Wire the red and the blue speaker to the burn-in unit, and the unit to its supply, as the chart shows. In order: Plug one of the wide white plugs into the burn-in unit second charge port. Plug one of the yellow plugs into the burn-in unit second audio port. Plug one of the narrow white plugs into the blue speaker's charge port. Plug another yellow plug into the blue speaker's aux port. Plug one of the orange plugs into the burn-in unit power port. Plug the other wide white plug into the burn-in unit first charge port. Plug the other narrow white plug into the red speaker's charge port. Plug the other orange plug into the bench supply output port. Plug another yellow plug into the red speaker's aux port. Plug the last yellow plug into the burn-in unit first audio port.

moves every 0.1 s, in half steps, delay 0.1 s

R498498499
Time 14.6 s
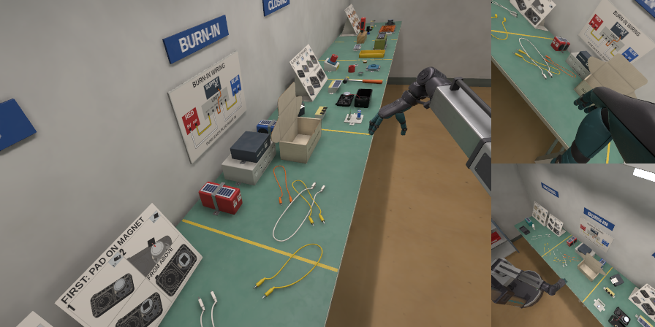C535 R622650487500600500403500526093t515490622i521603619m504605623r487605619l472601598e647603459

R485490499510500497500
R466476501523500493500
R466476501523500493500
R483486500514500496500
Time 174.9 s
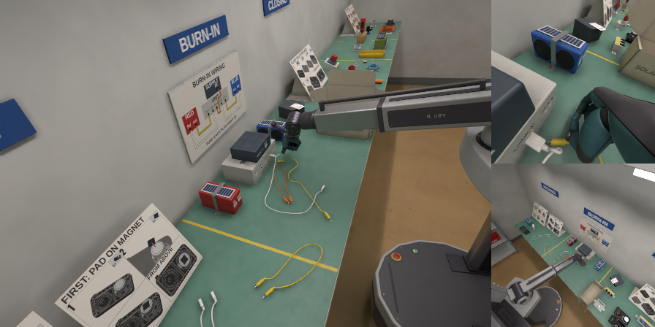C535 R523686526459591492541526587000t518543601i520552602m507532571r492529564l482531557e557628490

R545496480537508502500t499485504i498516503m499504513l500502512
R543502481537508504500t498488502m499504510
R537504483529506502500t500492502i499506502m499503507r500501503l500501505
R524504491519504500500t500497501m500501503r500501502l500501502
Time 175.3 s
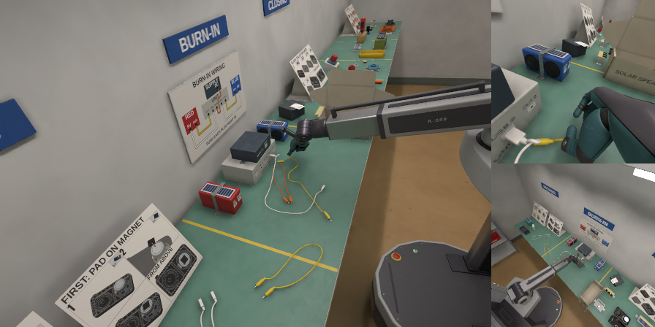C535 R531685523457589514544507589005t517531603i518566604m506535584r491531576l482532568e564632478

R508502496i499500500l500500502
Rt500501500
Rt500501500
hold
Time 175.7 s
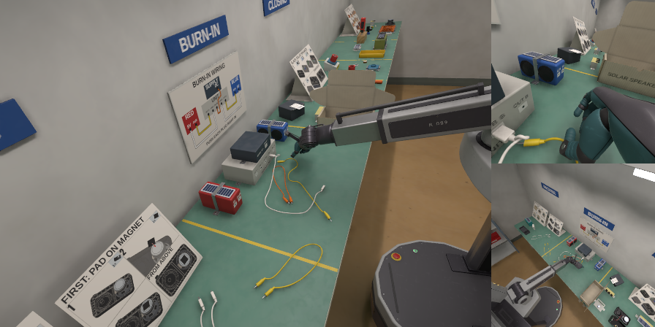C535 R534685522457588522546500589008t517529604i518568605m506536587r491532579l482532571e567635474

R497502501500496500500
R494504500500490500500
R487506500498486499500
R482506498498480499500
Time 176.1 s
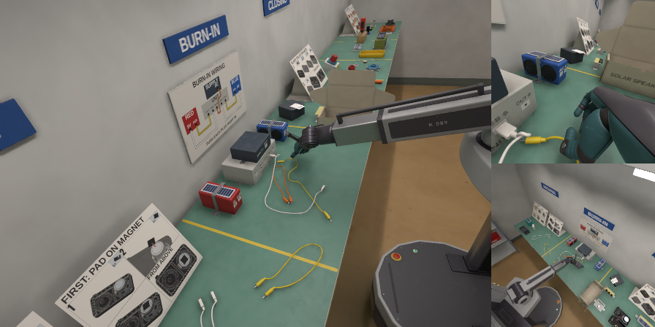C535 R533686522456588520541500591008t517529604i518568605m506536587r491532579l482532571e567635474

R478508497501474498500
R474512495501470498500
R473512497500470500500
R473510497498470499500
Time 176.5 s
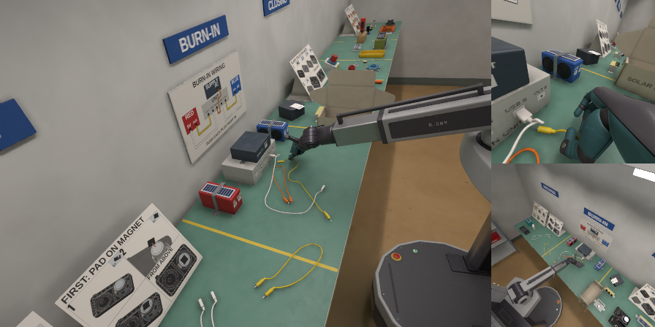C535 R527688521454588510520500598008t517529604i518568605m506536587r491532579l482532571e568637476

R477510499498472499500
R481508500500476500500
R483510500500486500500
R481512500
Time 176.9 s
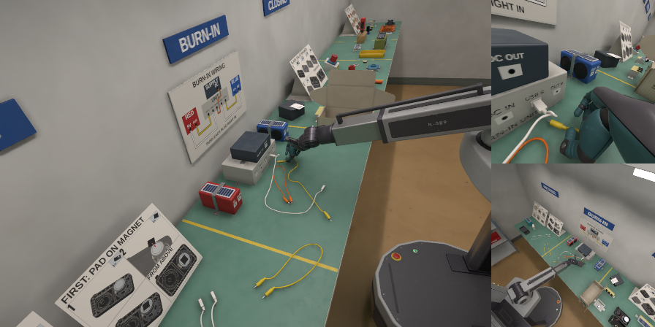C535 R523690520454589502504500600008t517529604i518568605m506536587r491532579l482532571e569638479

R479516499
R479516499
R481516500
R485514501
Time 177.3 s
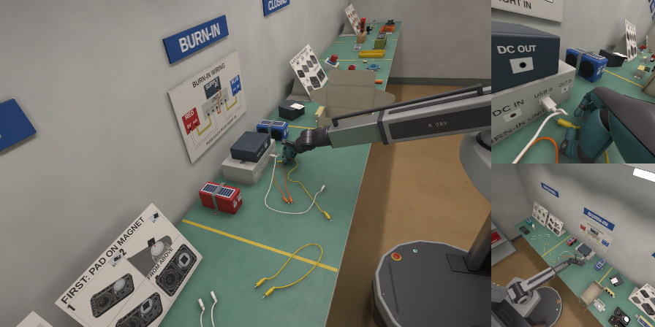C535 R519693520454589501503500600008t517529604i518568605m506536587r491532579l482532571e564642480

R489514502
R491514501i500499500
R493510502
hold
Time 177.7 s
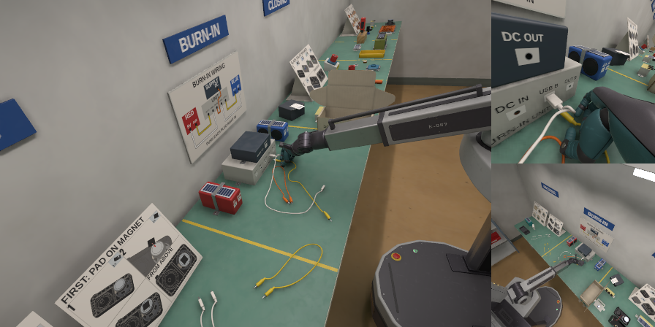C535 R517696520454589501503500600008t517529604i518567605m506536587r491532579l482532571e562644480

hold
Ri500499500
Rt500501499
Rt501501499
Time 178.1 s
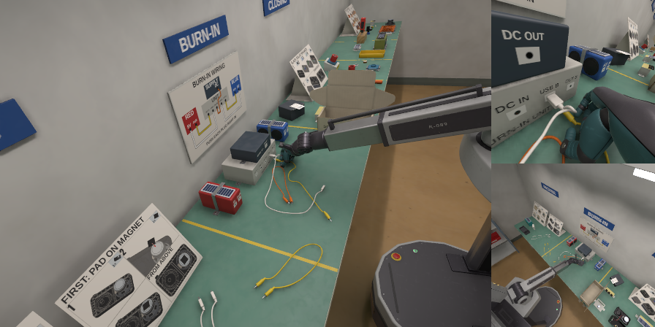C535 R517696520454589501503500600007t517529604i518566605m506536587r491532579l482532571e562644480

R498502499
Rt500503500i500496500
R500502500t500504501i501496500
Ri501495500
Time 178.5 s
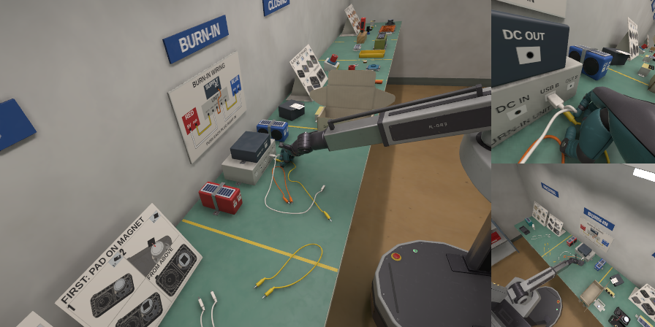C535 R517696520454589501503500600004t518531604i518564605m506536587r491532579l482532571e562644480

Rt500503500i501495499
Ri501495499
Rt500502500i501495499
Rt500502500i501495499
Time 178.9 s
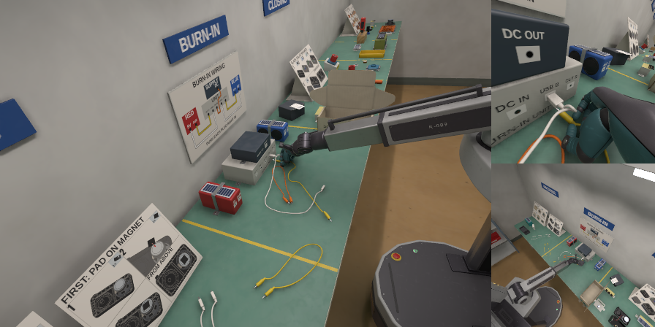C535 R517696520454589501503500600000t518535604i520558604m506536587r491532579l482532571e562644480

Rt500503500i500495499
Rt500502500i500498499
R497502501t500502498i500497498m500500499r500499498l501500499
R497504501t500506497i501495497m500498496r500499496l501500497
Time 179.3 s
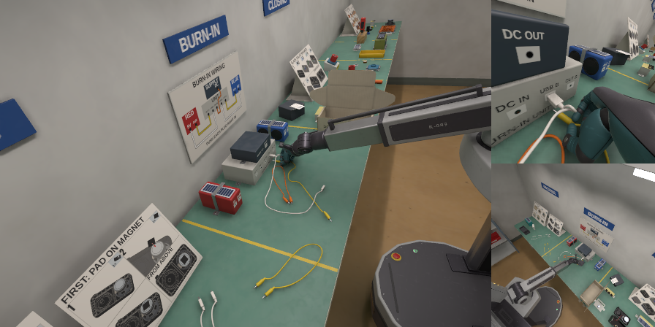C535 R517696520454589501503500600000t518536605i520555603m506536587r491532578l482532571e562644480

Ri501495497l502499496
Rm500498496r500499496l502499496
Rm500498496r500499496l502500496
Rt500505497m500498496r500499496l502500496
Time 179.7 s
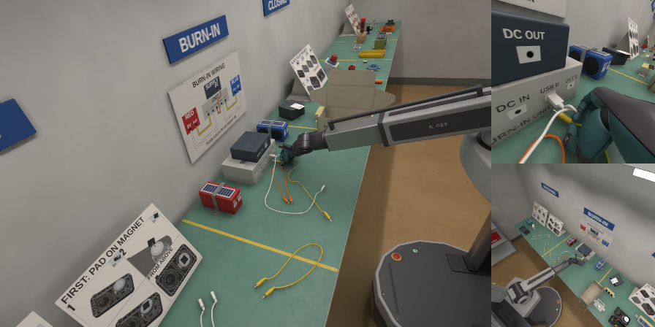C535 R517696520454589501503500600000t518537604i520554603m506534582r491530574l483531565e562644480

Rm500499496r500499496l501499496
Rm500499496r500499496l501499496
Rm500499496r500499496l500500497
Rm500499496r500499496l500500498
R506502502501504498500m500499496r500499496l500500498
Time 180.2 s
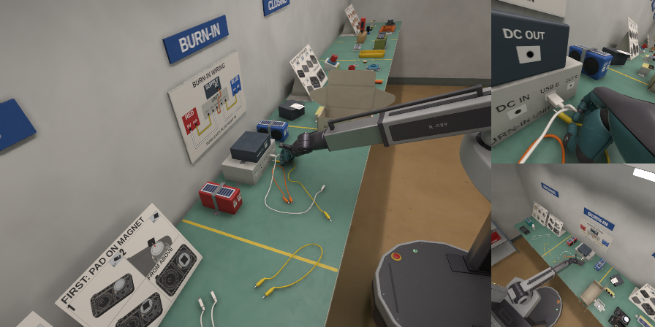C535 R517696520454589501503500600000t518537604i520554603m507532577r492529570l484530560e562644480

R514498503501510498500
R525498500499516497500m500500497r500500496l500501499
R532498500499522496500l500501499
R536500500499526496500t500504497m500501499l501501501
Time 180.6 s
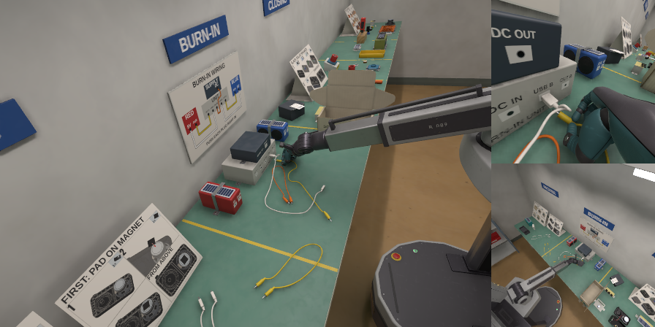C535 R520696520455589504510500599000t518537605i520554603m507531573r492528566l483530557e563644479

R537500502500526494500r500501498l501500502
R537502504500528494500t500505497
R535500508499530496500l500500501
R534500512499532497500m500500499
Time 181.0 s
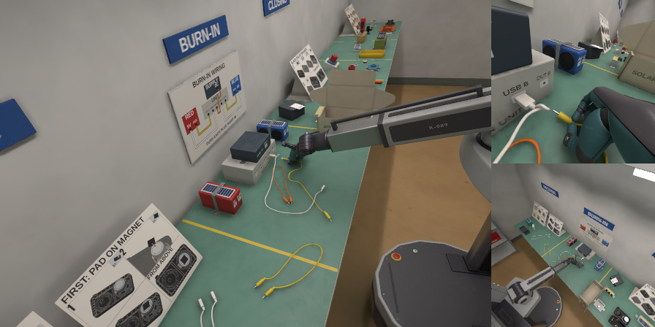C535 R529696521460591514532500595000t518537605i520554603m507532571r492529565l483531557e564643476

R535500516499532497500t500505496
R531502519499534497500r500500498l501500500
R530502523499534497500
R528500524500534500500
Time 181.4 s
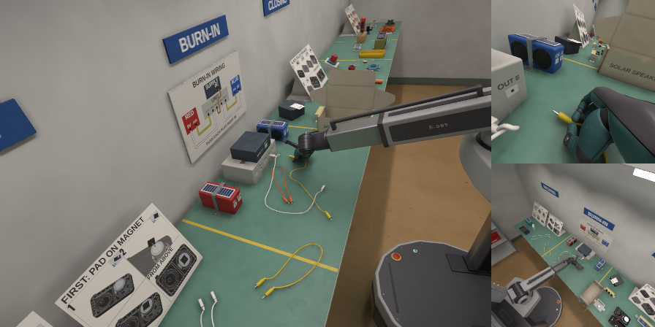C535 R536696524465591521552500586000t518537605i520554603m507532571r492529565l483531557e563643477

R528500524500534500500
R528502524501534498500
R528502524501534498500m500500501l500500502
R524500523500530500500
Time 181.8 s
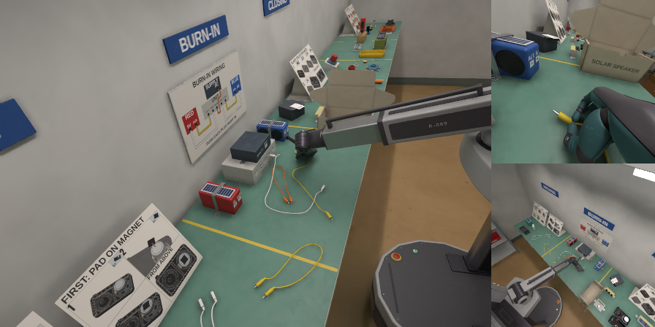C535 R543696529471591529572500570000t518537605i520554603m507532571r492529564l483531557e560643481

R521500518498524499500m501500500l500500501
R514502513499518497500t500503497i500497498m500500501r499500499l501500501
R509502510501512498500t500503498m500501503r499500501l501500503
R504500506500506500500m500501505r499501503l501500505
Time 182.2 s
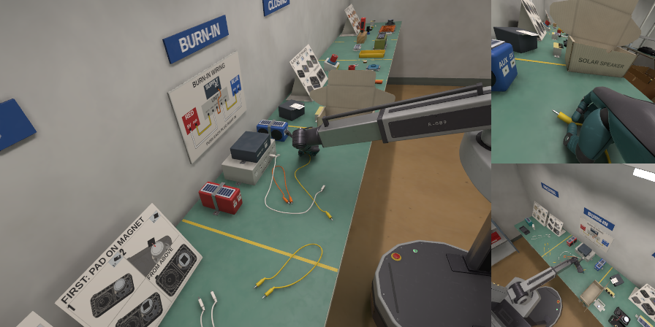C535 R548696534478591534584500554000t518538604i519555603m507532572r492529565l483531557e557643487

Rm500501505r500501503
Rr500500502l501501504
hold
Rt500502498m500500501
Rt500501499i500499499l500500501
Rt500499500i500501500m500500499r500500499l500500499
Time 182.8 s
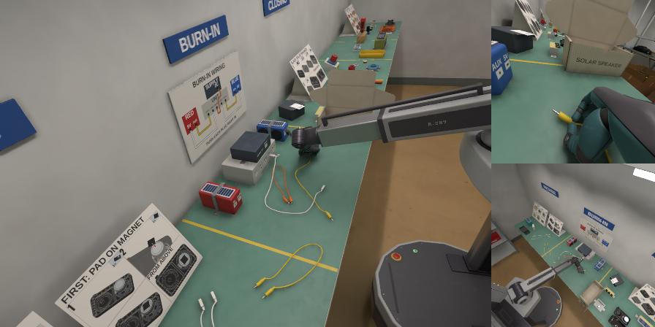C535 R548696534478591534585500553000t518537605i519555603m507533577r492529570l483531562e557643487

Rm500500499
Rt500499500
Rt500498500i499503501m500500502r500500502l500500502
Rt500495500i499507502m500501503r500501503
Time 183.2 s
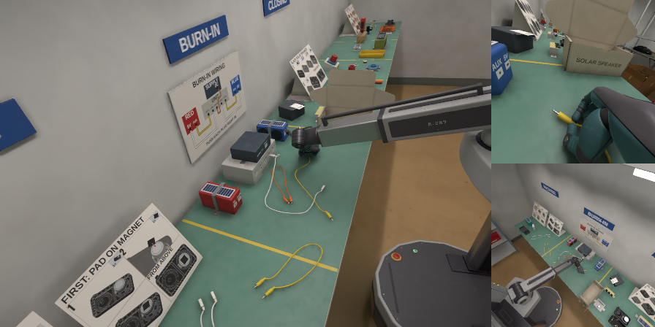C535 R548696534478591534585500553000t518536605i519555603m507533577r492529569l483531561e557643487

Rt500492501i499510502l500500505
Rm499501503r499501503l500500505
Rt500498499i499504500m499501503r499501503l500500505
Rm499501503r499501503
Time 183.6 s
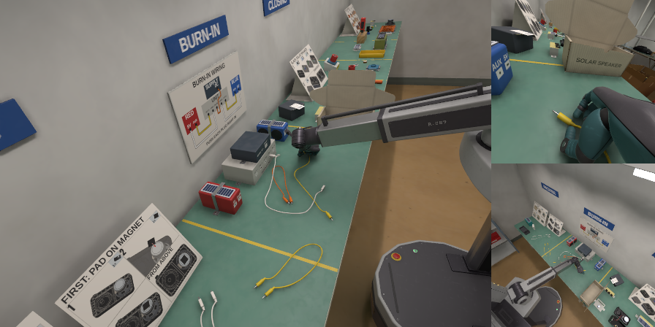C535 R548696534478591534585500553006t518529605i518565605m507534580r492531574l482531566e557643487

R499492502m500501503r500501503l500501502
R500478500m500501503l500501502
R501468496502502501500m500501503r500500502
R503468491m500501503l500501502
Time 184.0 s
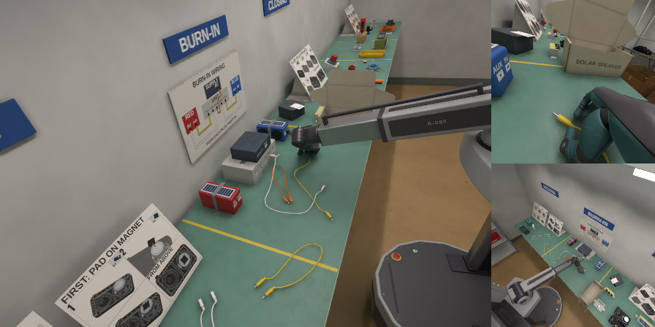C535 R549694534478591534585500553006t518530604i518566605m506535583r491532577l482531569e558641487

R507474486504500501500
R508478484504500501500
R505486487504502501500
hold
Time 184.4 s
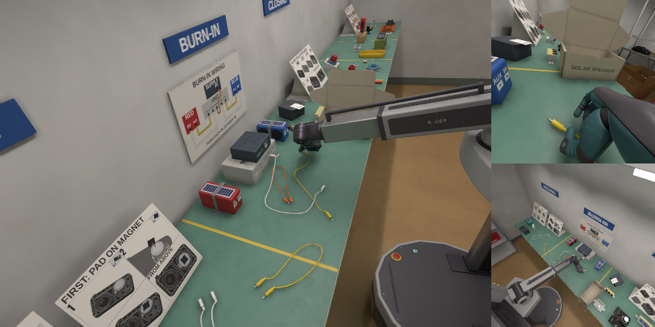C535 R550687531478590537585500552006t518530604i518566605m506536586r491531578l481532570e560636483

R500500500500500500500m500500501
hold
hold
R492506510502504501500
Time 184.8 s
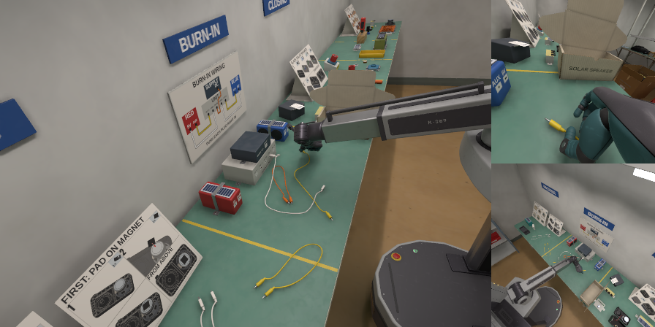C535 R550687531478590537585500552006t518530604i518566605m506536587r491531578l481532570e560636483

R483514524506512502500
R479520531507516504500
R481524530509516505500
R487524519505512504500
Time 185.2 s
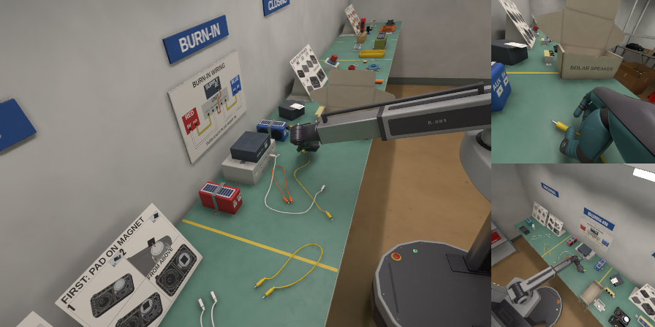C535 R547690536479588543590500544006t518530604i518566605m506536587r491531578l481532570e554641488

R493524508
R499522504
R499522502
R500516500
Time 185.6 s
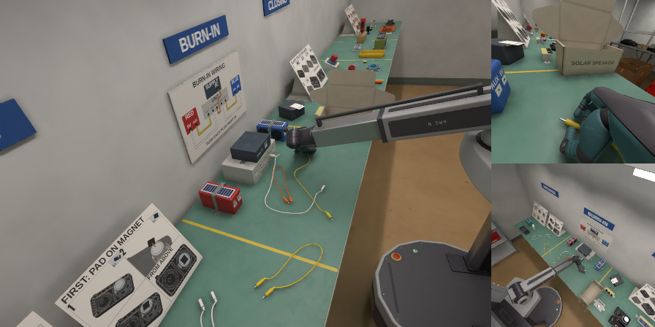C535 R546695538480587545591500541006t518530604i518566605m506536587r491531578l481532570e552645489

hold
hold
hold
Ri500500501
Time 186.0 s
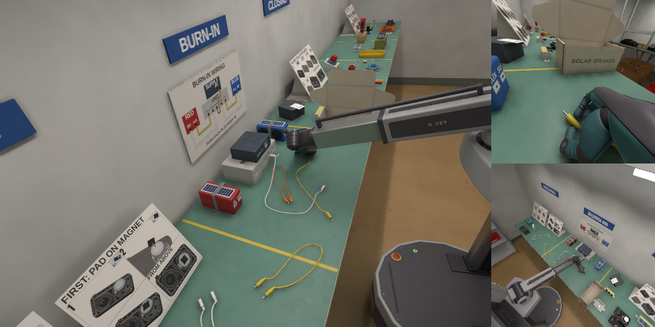C535 R546696538480587545591500541006t518530604i518565604m506536587r491531578l481532570e552646489

hold
hold
Ri500501501
Ri499501502
hold
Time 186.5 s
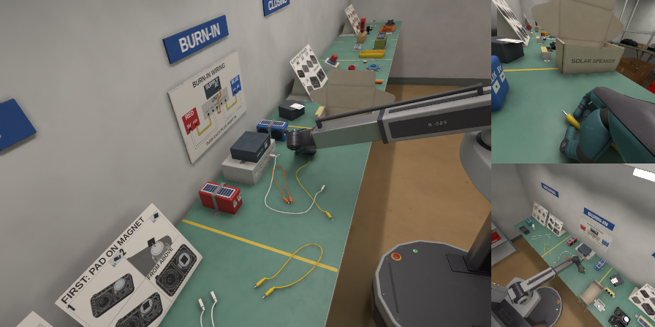C535 R546696538480587545591500541006t518530604i518565604m506536587r491531578l481532570e552646489

hold
R497504501500500500500
hold
R498506499i499502501
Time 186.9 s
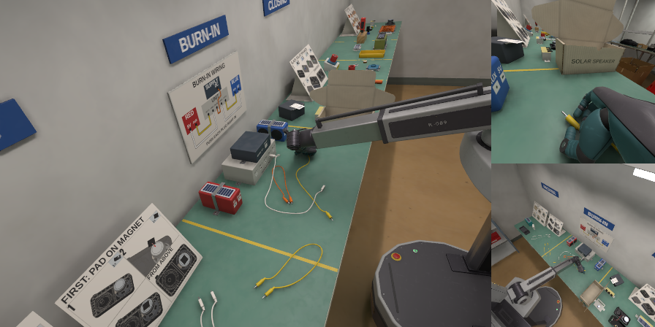C535 R546696538480587545591500541006t518530604i518565605m506536587r491531578l481532570e552646489

hold
Rt500503500i501497500
Rt500505500i501495499
hold
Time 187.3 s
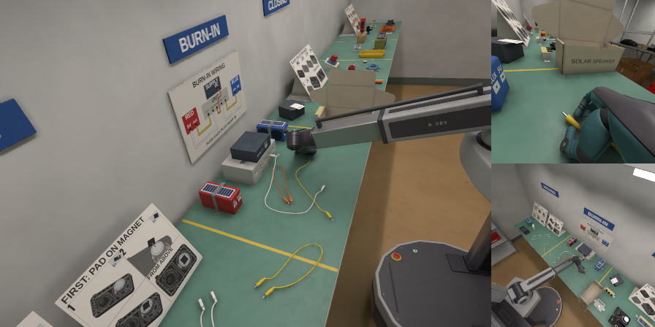C535 R546696538480587545591500541003t518532604i519563605m506536587r491531578l481532570e552646489

Ri500495499
Ri500496499
R499504502t499502500i500496499
R499506502t499500499i500498499m500500499r500500499l501500500
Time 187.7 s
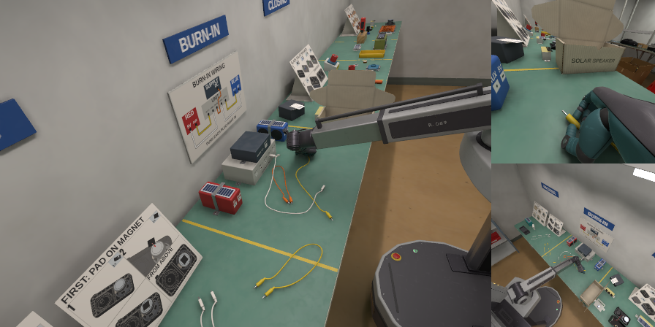C535 R546696538480587545591500541000t518534604i519559604m506536587r491531578l481532570e552646489

Rt500504498i501495497m500499497r500499496l501500498
Rt500508497i502492496m500498496l502499496
Rm500498496r500499496
R499506502t500507497i501492496m500498496r500499496l502499496
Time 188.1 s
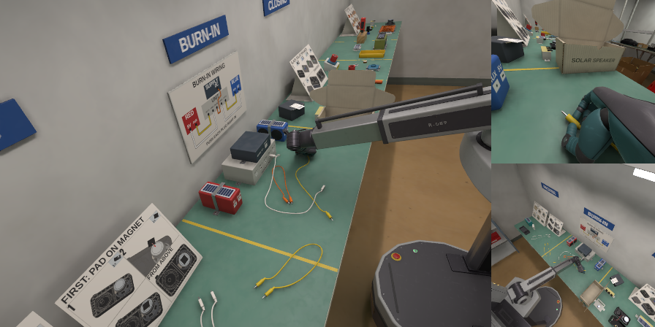C535 R546697538479587545591500541000t519536603i520557603m506534583r491531575l483531567e552646489

Rt500507497m500498496r500499496l501499496
Rt500507497m500499496r500499496l501499496
Rt500507497m500499496r500499496l501500496
Rm500499496r500499496l501500497
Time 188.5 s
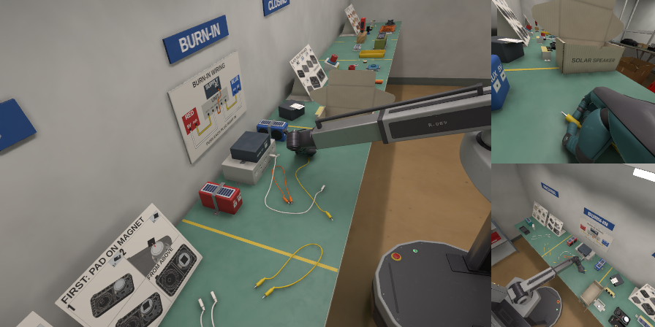C535 R546697538479587545591500541000t519537603i519557603m507533579r492530572l483530562e552646489

Rm500499496r500499496l501500497
Ri502491495m500499496r500499496
hold
Rm500500497r500500496l500501499
hold
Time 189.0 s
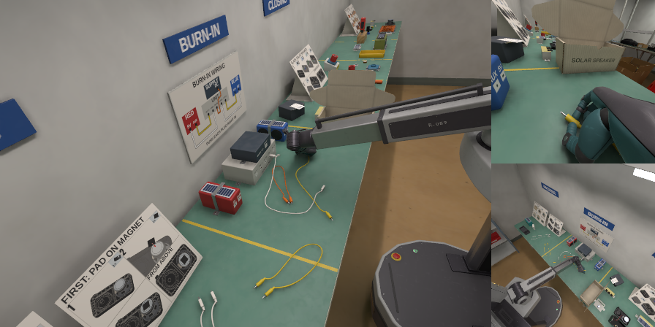C535 R546697538479587545591500541000t519537603i520557604m507531573r492528567l484530558e552646489

hold
R499498502t500511494i502488492m500501499r500501497
R499490502t500515492i502485490m500501499
R500478500t501513493i503486491m500501498
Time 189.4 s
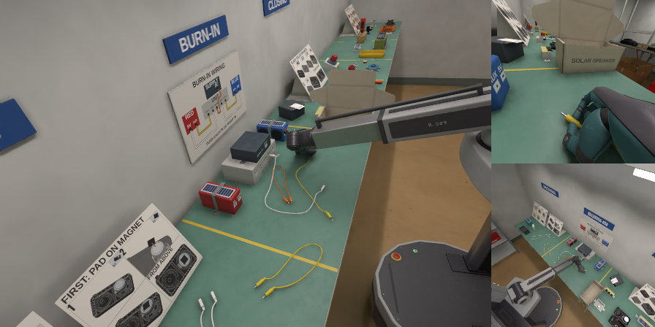C535 R546696538480587545591500541000t518537603i519557603m507532571r492529565l483531557e552646489

R499468497500498500500t501509495i502490494r500500498l501500500
R494456494499488502500t502507497i502492496m500500499
R491448490496476505500t502507496
R488448481493462508500
